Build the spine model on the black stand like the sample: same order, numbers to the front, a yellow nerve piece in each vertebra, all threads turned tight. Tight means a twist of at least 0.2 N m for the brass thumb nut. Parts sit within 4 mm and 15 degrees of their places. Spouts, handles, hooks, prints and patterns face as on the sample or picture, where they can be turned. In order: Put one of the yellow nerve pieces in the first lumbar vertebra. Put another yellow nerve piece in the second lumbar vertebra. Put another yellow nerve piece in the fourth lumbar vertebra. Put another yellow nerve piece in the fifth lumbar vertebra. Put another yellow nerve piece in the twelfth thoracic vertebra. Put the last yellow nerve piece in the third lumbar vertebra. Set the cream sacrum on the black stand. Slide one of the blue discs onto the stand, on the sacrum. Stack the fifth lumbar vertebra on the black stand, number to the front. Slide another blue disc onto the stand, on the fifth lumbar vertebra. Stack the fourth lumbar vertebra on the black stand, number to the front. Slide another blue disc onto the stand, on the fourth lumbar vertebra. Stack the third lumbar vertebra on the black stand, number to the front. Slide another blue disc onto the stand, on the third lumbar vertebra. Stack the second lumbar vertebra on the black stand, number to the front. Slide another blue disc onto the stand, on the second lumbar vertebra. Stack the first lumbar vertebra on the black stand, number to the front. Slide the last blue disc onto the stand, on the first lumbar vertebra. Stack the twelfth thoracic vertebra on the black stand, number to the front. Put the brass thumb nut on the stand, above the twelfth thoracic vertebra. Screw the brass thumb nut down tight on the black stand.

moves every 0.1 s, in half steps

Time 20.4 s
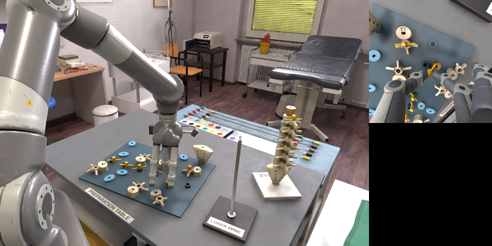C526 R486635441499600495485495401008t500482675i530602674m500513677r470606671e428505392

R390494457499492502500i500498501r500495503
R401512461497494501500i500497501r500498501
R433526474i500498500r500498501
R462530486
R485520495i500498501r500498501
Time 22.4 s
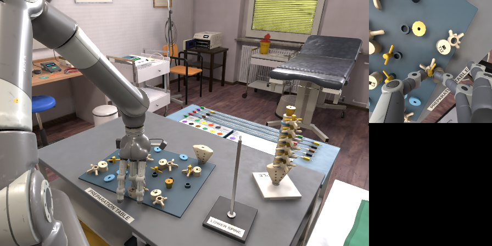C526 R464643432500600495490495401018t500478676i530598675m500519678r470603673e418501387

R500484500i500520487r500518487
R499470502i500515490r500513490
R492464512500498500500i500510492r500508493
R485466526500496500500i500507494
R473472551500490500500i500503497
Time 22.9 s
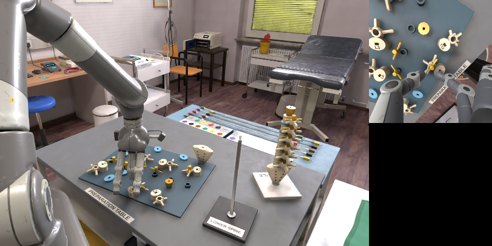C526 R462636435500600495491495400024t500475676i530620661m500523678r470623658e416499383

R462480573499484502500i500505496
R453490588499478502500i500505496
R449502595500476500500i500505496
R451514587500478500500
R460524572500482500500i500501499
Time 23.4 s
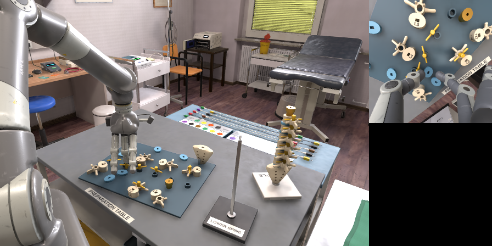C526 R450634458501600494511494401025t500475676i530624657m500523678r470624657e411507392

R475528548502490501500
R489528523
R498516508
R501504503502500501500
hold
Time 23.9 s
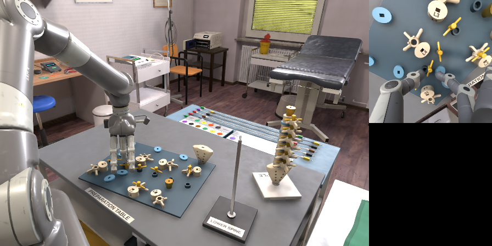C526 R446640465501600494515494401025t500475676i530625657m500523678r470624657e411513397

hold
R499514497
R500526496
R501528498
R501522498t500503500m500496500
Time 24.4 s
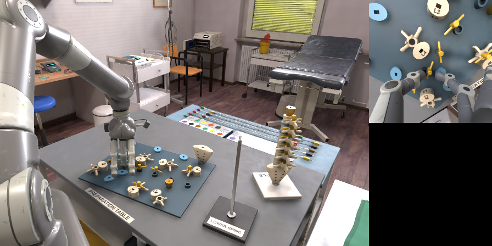C526 R446644465501600494515494401025t500475676i530625657m500523678r470624657e411515398

R501514498t500504500
R500506500t500504500m500495500
Rt500504500m500495500
Rt500504500m500495500
Rt500504500m500495500
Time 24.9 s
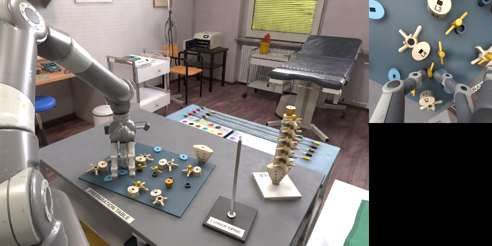C526 R446646465501600494515494401013t500480675i530625657m500516678r470624657e411516399

Rt500504500m500495500
Rt500501500m500499500
Rt500502499i500499501m500496498r500499501
Rt500504498i500495504m500492496r500494505
Rt500507497i500493506m500488495r500493506
Ri500493506m500490496r500492506
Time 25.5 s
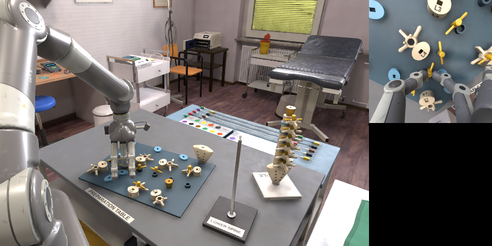C526 R446646465501600494515494401008t500482675i530621660m500513677r470620661e411516399

Ri500492506m500490496r500492506
Ri500492506r500492506
R502498501i500492506r500492505
R503484499i500492505r500492505
R503470499i500492505r500492505
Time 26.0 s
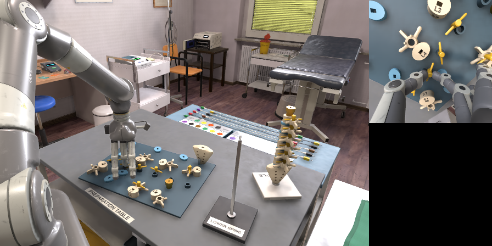C526 R446645465501600494515494401008t500482675i530610669m500513677r470608669e411515399

R505464504500502500500r500492505
R511468510500506500500i500493504r500492505
R523474520500518500500
R535476528500532500500
R547484536500542500500i500497501r500498501
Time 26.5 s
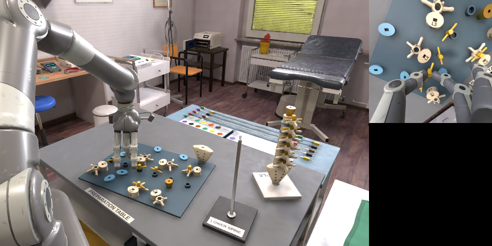C526 R451636469500600495501495400008t500482675i530601674m500513677r470599675e412514399

R551492542500548500500
R546500538500542500500i500497501
R537508529500530500500i500496501r500499500
R524514519502516501500
R514516511502506501500
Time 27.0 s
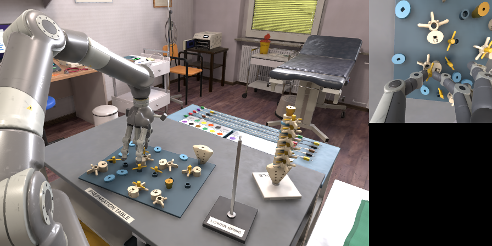C526 R462637478498600494469494405008t500482675i530595676m500513677r470597676e417523406

R506512505r500498501
R502504501
hold
hold
R500508500
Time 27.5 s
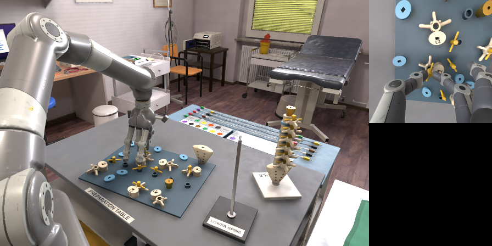C526 R463638478498600495469494405008t500482675i530594676m500513677r470595677e418524407

R500516500
R500518500501500498500
R500514500t500505498m500492497
R498510499t500502499m500497499
R501506498t500499500m500501500
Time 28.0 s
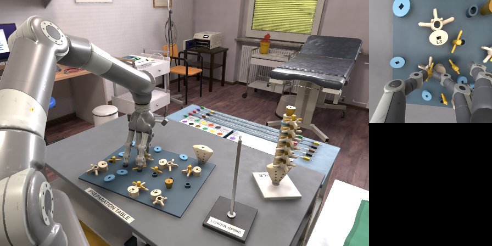C526 R463642479499600495469495405008t500482675i530595676m500513677r470595677e417526408

Rt500498500m500502500
Rt500496500m500503500
Rt500496500m500503500
Ri500504498m500504500r500504498
Ri500517491m500504500r500516491
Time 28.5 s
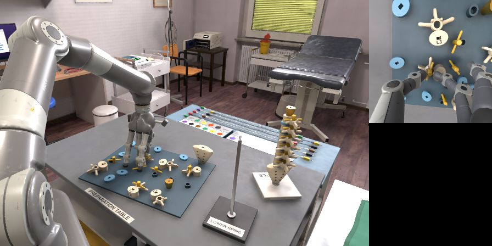C526 R463643478499600495469495405016t500478675i530595676m500517678r470595676e417526408

Ri500520489r500517491
R500496500t500497500i500517490m500504500r500516490
R500484500i500515489r500514490
R498470499i500511492
R487466498500496500500i500508494r500510492
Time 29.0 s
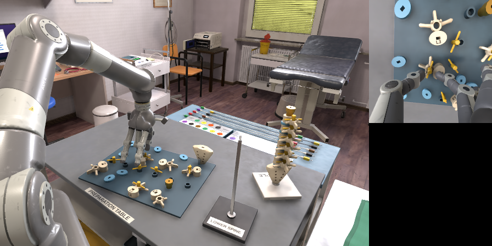C526 R463639479499600495469495405024t500475675i530621660m500522678r470619662e417525407

R473470496500492500500i500504497
R453476492500484500500
R432482489499472502500
R416492486497462501500r500501499
R410502485498456499500
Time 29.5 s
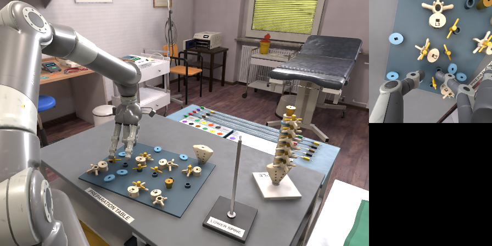C526 R448634476499600495489495401025t500475675i530625657m500523678r470624658e411518401

R415514487500460500500
R429520490500470500500
R455524492500484500500r500502498
R478524496500494500500
R492516498499498502500
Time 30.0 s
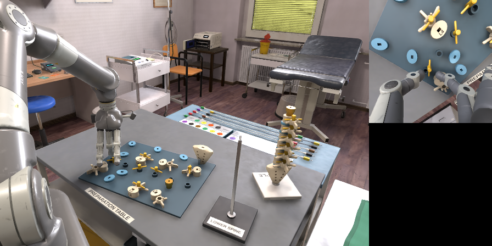C526 R432639474501600495513495401025t500475675i530625657m500523678r470623658e404517398

hold
hold
hold
R500512500
R502524501
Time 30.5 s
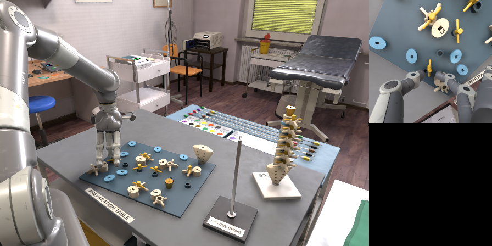C526 R432641474501600495513495401025t500475675i530625657m500523678r470623659e404518399

R503528499
R501522498t500503500m500497500r500502498
R500514500t500504500m500496500
R500506500
Rt500504500m500496500
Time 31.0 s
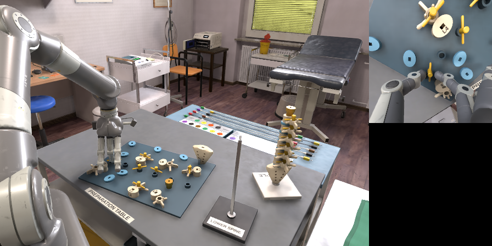C526 R432646474501600494513494401019t500478675i530625657m500519678r470622659e404521401

Rt500504500m500496500
Rm500496500
Rt500504500m500496500
Rm500496500
Rt500501500m500499500
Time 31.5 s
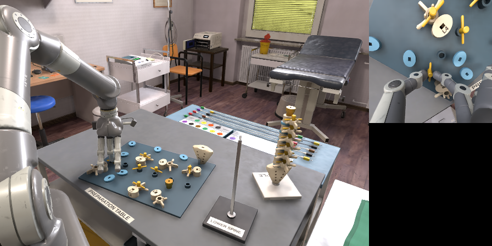C526 R432646474501600495513495401010t500482675i530625657m500515678r470622659e404521401

Rt500501499m500496498r500502498
Rt500504498i500496503m500492496r500499501
Rt500506497i500492507m500489495r500494505
Ri500492507m500490496r500492507
Rt500506498i500492506r500491507
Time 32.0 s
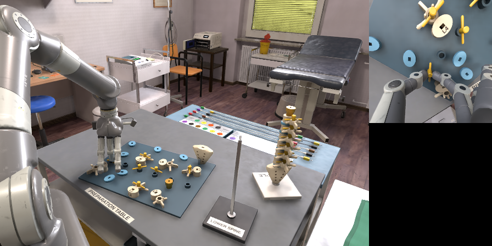C526 R432646474501600495513495401008t500483675i530619662m500513677r470618663e404521401

Ri500492506r500492506
R500496500i500492505r500495504
R501482498i500492505r500497502
R499466497i500492505
R495466496500494500500i500492505
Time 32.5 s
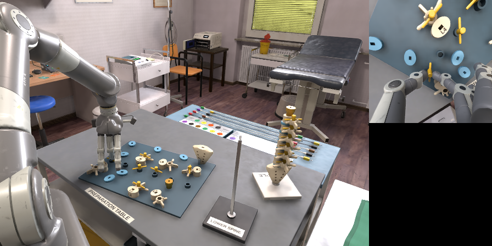C526 R432642473500600495513495401008t500482675i530606671m500513677r470608670e404518399

R494474495500486500500i500493504m500491497r500499501
R491478491500468500500
R487476485500450500500
R485478481498434499500
R483480480498422499500t500506498i500498501r500501499
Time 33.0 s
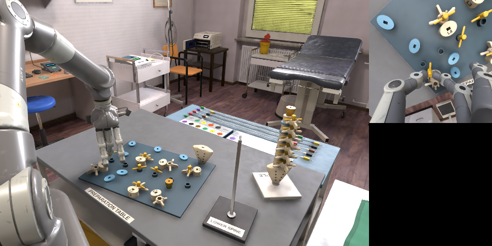C526 R429635470503600495549494413008t500483675i530600674m500513677r470606672e406512394

R480482481500418500500
R481484480500418500500
R481488480500416500500
R481492480500416500500
R480494477500416500500
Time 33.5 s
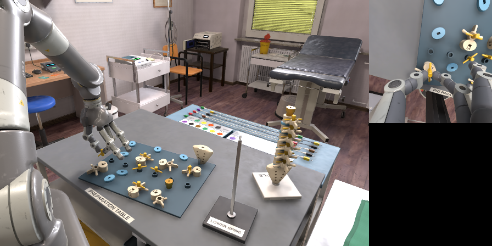C526 R424632465506600499597494475008t500483675i530598675m500513677r470603674e411503387

R480498477500418500500
R480506477500422500500
R483512480497428501500
R486518484497438501500
R492522489500452500500
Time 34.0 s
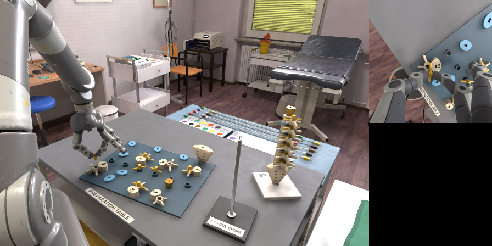C526 R419634459505600502589495545008t500483675i530598675m500513677r470603674e417499384

R495522493502472501500
R497520496500488500500
R499514497
hold
hold
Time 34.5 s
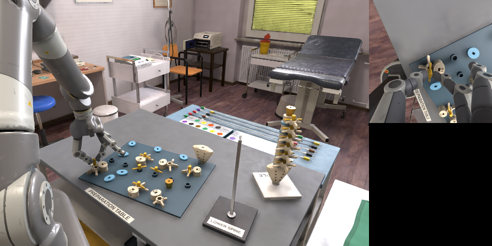C526 R418638459505600503582494557008t500483675i530598675m500513677r470603674e417500386

hold
R502508501
R502516501501500503500
R502518501
R502514501t500505498i500499500m500493497r500504498
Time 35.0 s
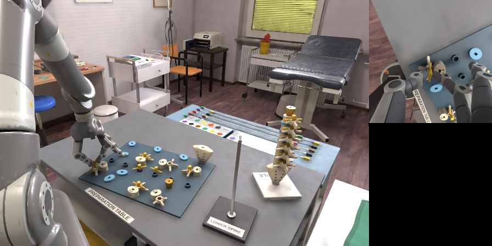C526 R418641459504600503582495556008t500483675i530598675m500513677r470603674e418501387

R500510500t500502499m500498499r500501499
Rt500499500i500501500m500501500r500499500
R501502498t500498500i500501500m500502500r500499501
Rt500496500m500503500
hold
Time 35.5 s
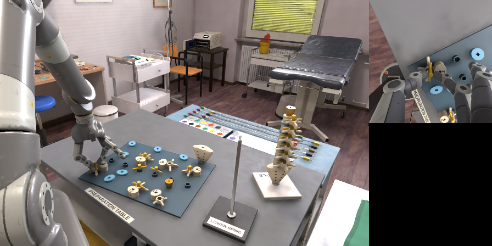C526 R418643459504600503582495556012t500481675i530599675m500516678r470604673e418502388

Ri500504497m500504500r500503498
Ri500514492r500512492
R500496500t500497501i500516490m500505501r500511493
R502482501t500497501i500516489r500510493
R503466499t500497501i500508494r500507494
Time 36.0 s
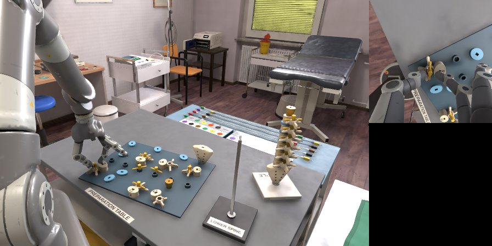C526 R418641459504600503582495556021t500477676i530612667m500521678r470614666e418501387

R509464500500496500500i500507494r500507494
R520472501500488500500i500507495m500501500r500508493
R537478502500472500500t500499500i500505496r500510491
R550478502501454498500i500505496
R559482502501438498500i500506494r500505496
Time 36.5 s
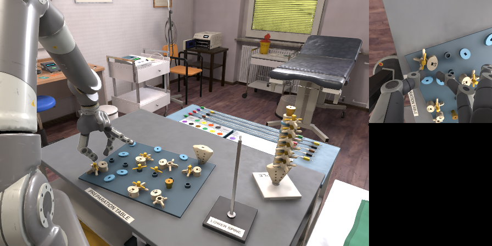C526 R426633459503600505569494572024t500475676i530620661m500523678r470620661e424497383

R563488504500428500500r500503497
R563494504498422499500i500504496r500505496
R564498502498420499500r500502498
R561502503500422500500
R563504504500422500500
